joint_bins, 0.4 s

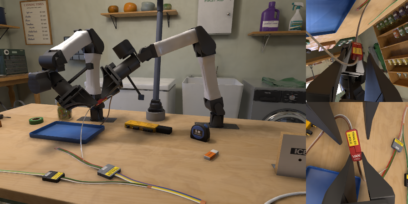R joints -13 -5 123 67 40 48, 288 -197 152, 12 76 -64, 87 23 44, 16. L joints 72 14 96 14 103 -24, 272 -164 168, 47 -69 -55, 86 23 45, 39. Camera 985 130 333, -96 -14 -24, -15 99 0

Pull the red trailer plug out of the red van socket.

128 128 128 128 128 128 22 128 128 132 124 128 128 133
